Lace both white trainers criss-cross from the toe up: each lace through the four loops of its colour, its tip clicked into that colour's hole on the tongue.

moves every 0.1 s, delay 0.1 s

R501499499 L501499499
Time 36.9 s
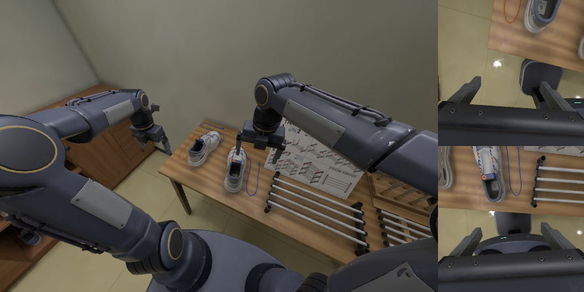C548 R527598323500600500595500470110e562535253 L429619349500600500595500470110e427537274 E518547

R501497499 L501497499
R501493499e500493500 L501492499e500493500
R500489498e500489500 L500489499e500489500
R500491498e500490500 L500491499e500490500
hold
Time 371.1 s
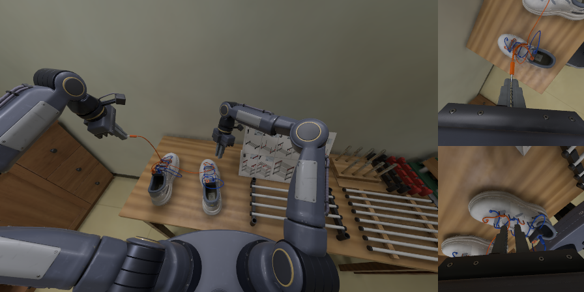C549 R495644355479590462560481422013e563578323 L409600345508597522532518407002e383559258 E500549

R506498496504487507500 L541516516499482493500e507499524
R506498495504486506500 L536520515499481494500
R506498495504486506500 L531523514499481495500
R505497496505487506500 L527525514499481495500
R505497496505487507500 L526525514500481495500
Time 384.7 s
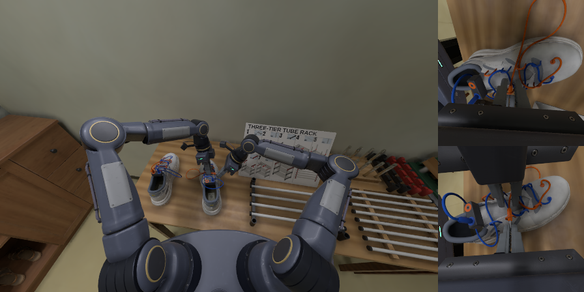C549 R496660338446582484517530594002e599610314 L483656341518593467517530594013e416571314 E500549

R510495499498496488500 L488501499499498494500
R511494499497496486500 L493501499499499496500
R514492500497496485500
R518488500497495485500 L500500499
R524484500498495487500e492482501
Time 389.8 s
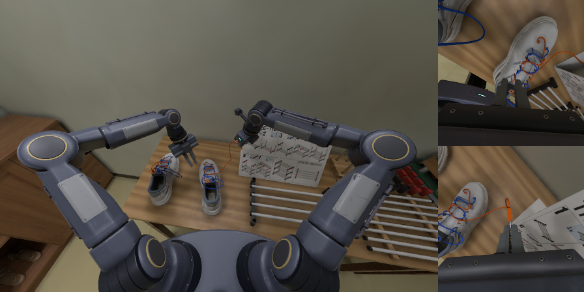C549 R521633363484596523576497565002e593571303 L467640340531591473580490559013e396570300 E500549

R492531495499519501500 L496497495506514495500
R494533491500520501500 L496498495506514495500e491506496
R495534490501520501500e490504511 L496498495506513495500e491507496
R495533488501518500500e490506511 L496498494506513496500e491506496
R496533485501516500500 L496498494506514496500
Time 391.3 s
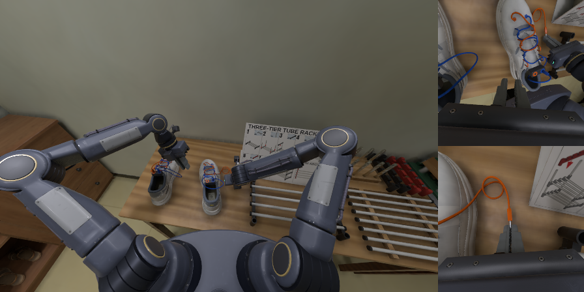C549 R515681339496593535599500511002e581581318 L460637334535591479590461481013e384576291 E500549

R501503497 L496498494507514496500
L496498494507514496500
R500497499 L496497495507514497500
R500493500499500500500 L496497495507514497500
R501491502496500499500 L496498495507514497500
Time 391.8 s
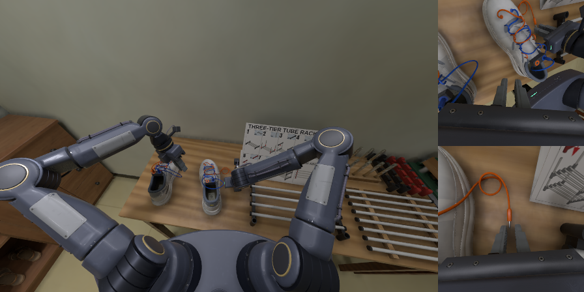C549 R515683338496594535599500511022e581582318 L458636331537591482579459454013e380580288 E500549

R501492504491501498500 L496498494507514496500
R499494506486500498500 L496498494507514496500
R499495508483500499500 L496498495507514497500
R499496509482500499500 L496498495507514497500e494512498
R500497508482500498500 L496498495507514497500
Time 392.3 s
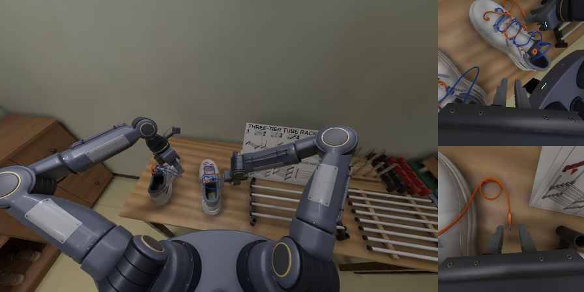C549 R515679341499598518599499511028e581580317 L455636329538591484561462431013e376584285 E500549

R499497507482500498500e495520511 L496498495507514497500
R499496507482500498500e493521512 L496498495507513497500
R499496506484500498500 L498498495506511498500
R499496505487500499500 L499498496504507499500
R500498503492500499500 L500499497502504499500
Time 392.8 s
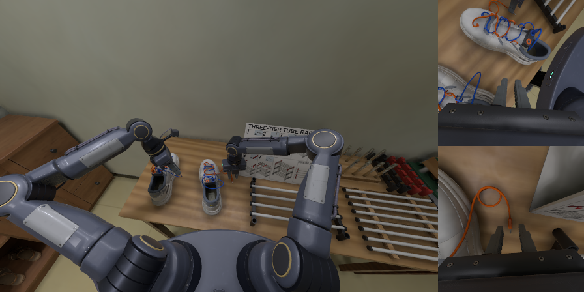C549 R515678345502599486599499511028e578588322 L453635327539591486541469414013e373589282 E500549

L500499498
hold
hold
R501499499
hold
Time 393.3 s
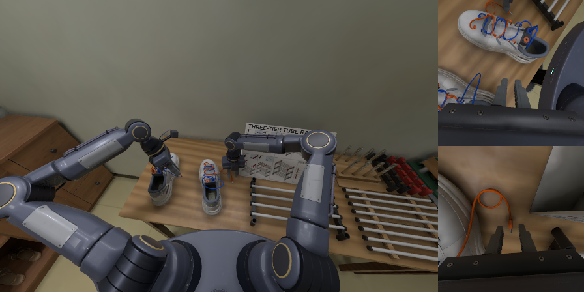C549 R514677346503598479599499511028e576590324 L453635326540591486538470412013e373589282 E500549

R501499499
R502499499 L501500499
L502500499
hold
L501499499
hold
R500501499500500500489
R500505499500502501500
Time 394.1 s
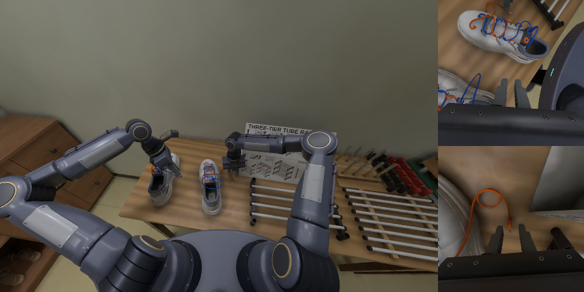C549 R515677346503598479599499511028e577590323 L453635326540591486538470412013e373589282 E500549

R499510500501504501500
R499514500501504500500
R499514500500503500500
R500510499
R501506499
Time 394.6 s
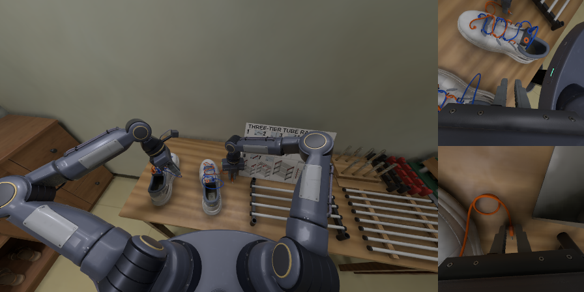C549 R514683346501598479600500506017e576593324 L453635326540591486538470412013e373589282 E500549

hold
R500500499501500500483
hold
hold
R501500499
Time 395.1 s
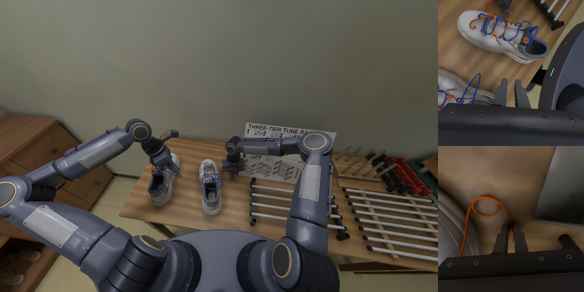C549 R514684346501598480600500506008e576593325 L453635326540591486538470412013e373589282 E500549

hold
R501497499499502500500
R501492498499504500500
R500484497498509500500e506495496
R500477496497513500500
R499473495497516500500
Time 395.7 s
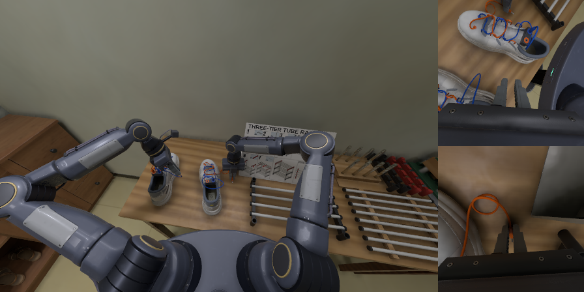C549 R514681346500598478600500500008e577592324 L453635326540591486538470412013e373589282 E500549

R498472493499518499500
R496474491501519499500
R496477490502519499500
R496478490503519498500e504481489
R495478489503519498500
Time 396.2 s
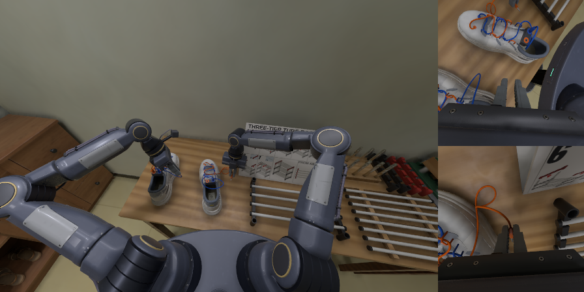C549 R513668342494597478595499468008e580582319 L453635326540591486538470412013e373589282 E500549

R495479489503519499500
R495479490502519499500
R495479490502519499500
R495479491502519499500
R492481492501517497500
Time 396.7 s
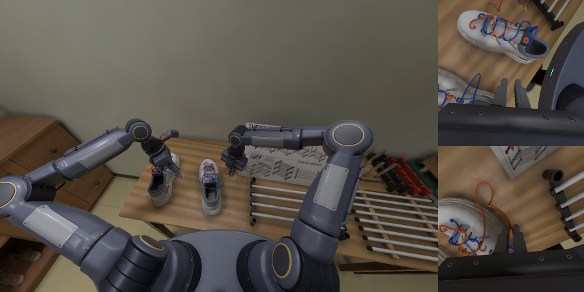C549 R510657338491599486578498438008e580570312 L453635326540591486538470412013e373589282 E500549

R488485495498515494500e484491501
R483489499496514491500e474498511
R480492502495513488500e465502517
R478494503495512486500 L501502499
R478494503495511485500 L502507499
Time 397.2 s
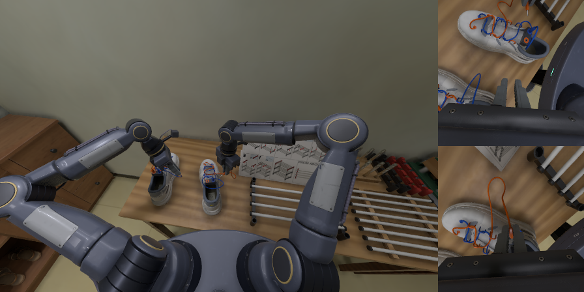C549 R503650336499599484557488419008e570566313 L453635327540591486538470412013e373589282 E500549

R478496502496510487500 L503515500
R479499500497508489500 L505522500
R481505497498505492500 L506527500e500516509
R483509495499503496500 L507528500e500517509
R488510495 L506524500e501514508
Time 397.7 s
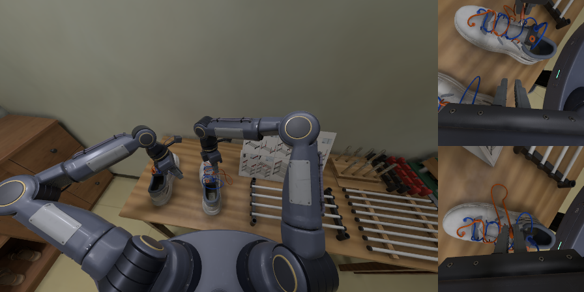C549 R492649337518595476539471413008e549569319 L455644327540591486538470412013e373593284 E500549

R494507496 L504517500
R497504497 L503509500
hold
hold
hold
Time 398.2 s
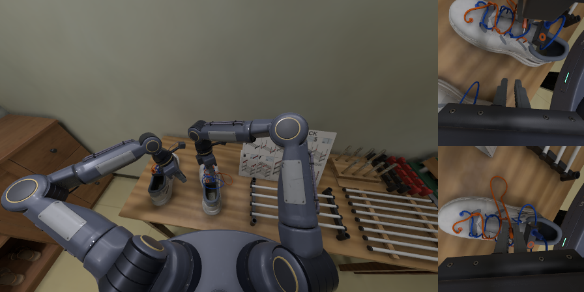C549 R487653336518595475538470412008e545571321 L457652327540591486538470412013e373597286 E500549

R501500499500501501500 L506501498501500498500
R500501498499502502500 L512503498502500496500
R498501497498502504500 L518505499503499494500
R496502496497502506500 L522505501503498493500
R496503495497502508500 L524505502503497492500e500516506
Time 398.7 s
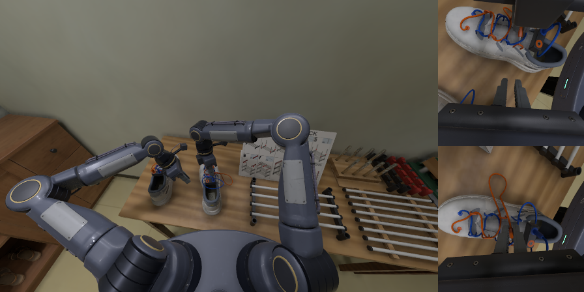C549 R487653335514595473537470412008e546572321 L462654327545588489537470412013e372600287 E500549

R496503495496503510500 L525505501504497492500e500518506
R495502496496503509500 L523504501504497492500
R495501496497503507500 L520504501503498493500
R495501496498502506500 L515503501502498495500
R497501497498502505500e508507503 L511502500502499497500
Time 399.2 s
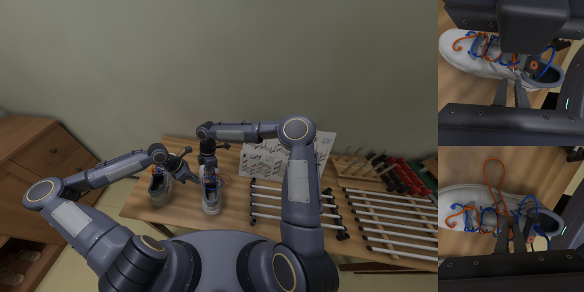C549 R484655333499594467537470412008e552574322 L473657328557582496537470412013e373607289 E500549

R499500498499501503500 L508501499501499498500
L505500499501499498500
hold
hold
L501500500
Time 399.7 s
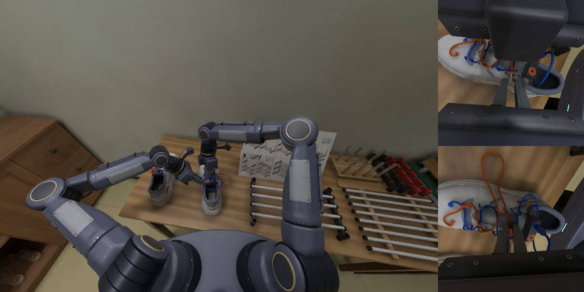C549 R483655333495594466537470412008e554576323 L475657328560580498537470412013e373609290 E500549

L501500500500500500487
hold
hold
hold
hold
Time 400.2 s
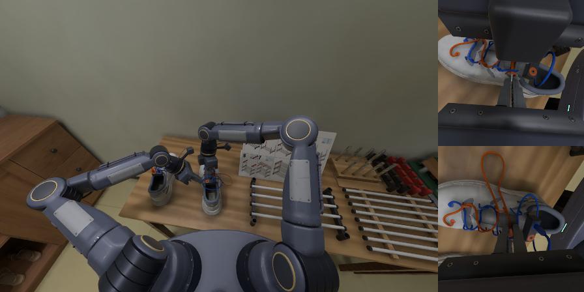C549 R483655333495594466537470412008e554576323 L475657329560580498537470412002e373609290 E500549

hold
hold
hold
R501500499500500500510
R501500499500500500505
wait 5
R500499499
R504496501500501501500 L499499498500501501500
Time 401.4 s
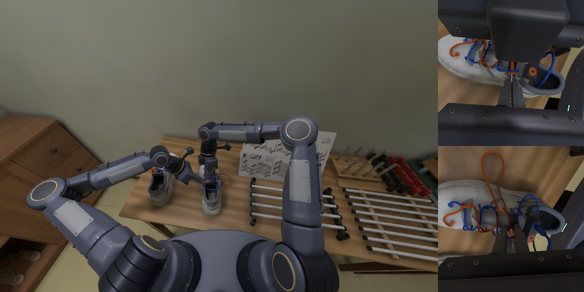C549 R483655333495594466537470412013e554576323 L475657329560580498537470412002e373609290 E500549

R510491505499501504500 L496499497499501503500
R516491507497502507500 L493498496498502505500
R519495506496503508500 L492497496497502507500
R517500504497503507500 L491496496496503509500
R513502503498502506500 L491495496495504511500
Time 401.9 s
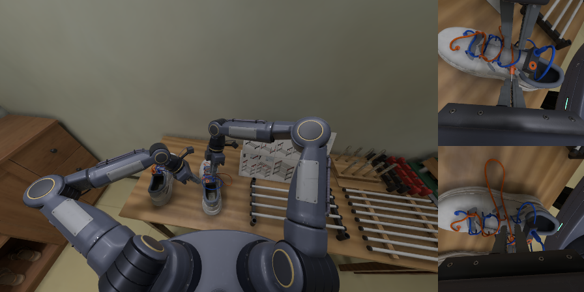C549 R489653336485592462537470412013e562576322 L472656327554584494537470412002e373606291 E500549

R508501501499501504500 L490493496495505513500
L488491496494505514500e514480514
L483487496494504514500e513480510
L478485494495504513500e508480502
L476483495499505511500e503480495
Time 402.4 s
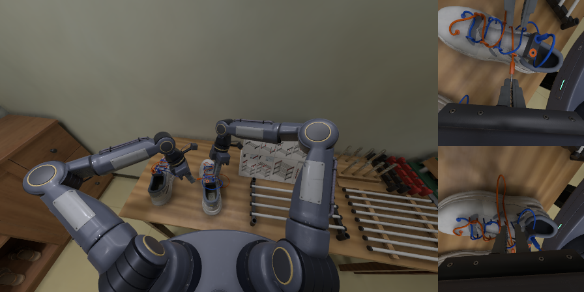C549 R492653336481590461537470412013e567577321 L465652326532593481537470412002e379595296 E500549

L480482498503507508500
L482481501507509506500
L482479502509511507500
L480477502510512508500
L480476502510512508500e500484487
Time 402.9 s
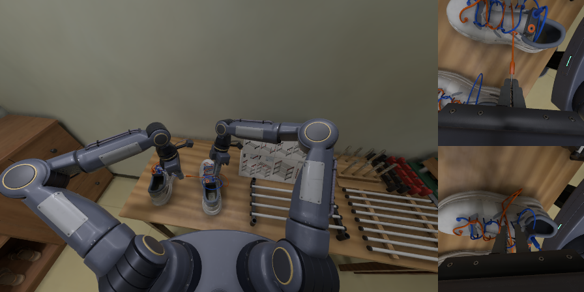C549 R492653336481590461537470412013e567577321 L454642326516598487526483405002e380585291 E500549

L478475502510512508500e497486483
L474474501510510507500e494487477
L469472499509509505500e489490468
L464470496509507502500e486496462
L460468495509506501500e484501458
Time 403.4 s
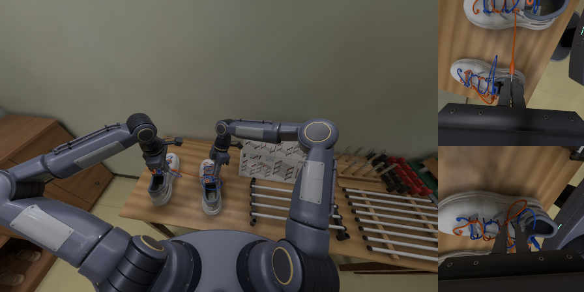C549 R492653336481590461537470412013e567577321 L440628327504600503509502400002e377577280 E500549

L460468495509505501500e485505461
L460468496509505502500e490500459
L462469496509504502500e496494458
R501500499 L470475496507503502500e501489462
L478481497505503501500e502492473
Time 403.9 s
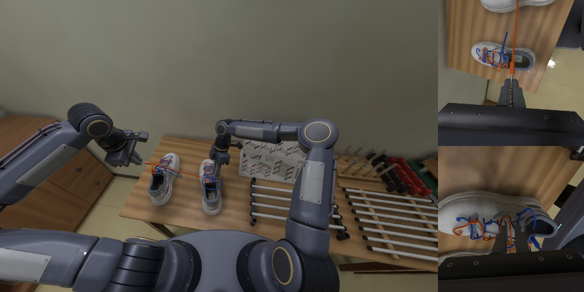C549 R492653337481590461537470412013e568577321 L420612325503598519500519402002e371577258 E500549

R502494502 L487488498503502501500
R504483506e502498499
R507471511
R509463515
R508467513
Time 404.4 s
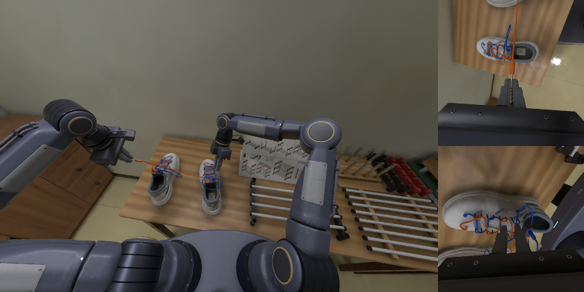C549 R493646340481590462537470412013e568576320 L415609324502598522498522402002e371576250 E500549

R504482506
hold
hold
hold
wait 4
R497493496500499503515 L504500498501499498500
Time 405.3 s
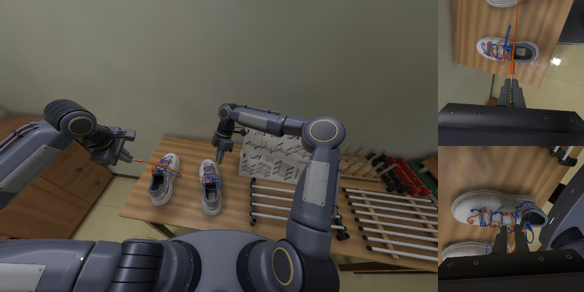C549 R495639343481590461537470412013e568573319 L415609324502598522498522402002e371576250 E500549

R492485493499498506500 L508502497502497495500
R485473489499497511500e506499497 L513503496503495491500
R478463486500496515500e507498496 L518505495504493488500
R474456484500495518500e507497495 L521506494504492486500
R472453483500494519500e505496496 L522506494504492485500
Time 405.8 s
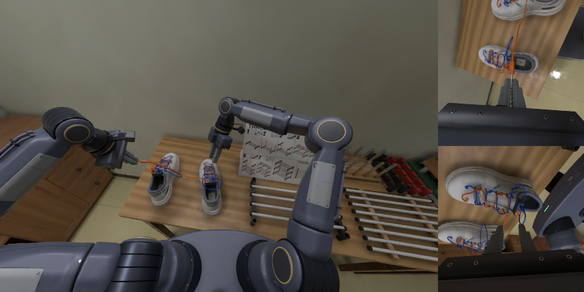C549 R487627338468586460546477414028e570572317 L420611323514595527509526404002e369579248 E500549

R472452482501495520500e505497496 L522506494504491484500
R473454482501495519500e504498497 L523506494504491484500
R473462481501496517500e502500499 L523506494503492484500
R473473482501497515500e499502502 L523505494502493484500
R473491481500498510500e496504504 L522506494502493483500
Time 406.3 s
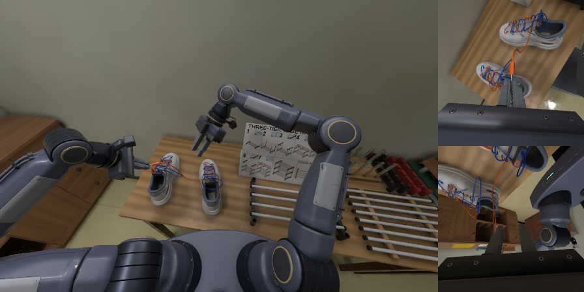C549 R472605330446572457558495419028e572570315 L432614321535586536531526409002e366589243 E500549

R477508482500499505500e493505506 L521506493502492483500
R481514485 L522506493501493483500
R489512490 L523505493501493483500
R495506495 L523505494500494483500
R499502498 L522505493500494483500
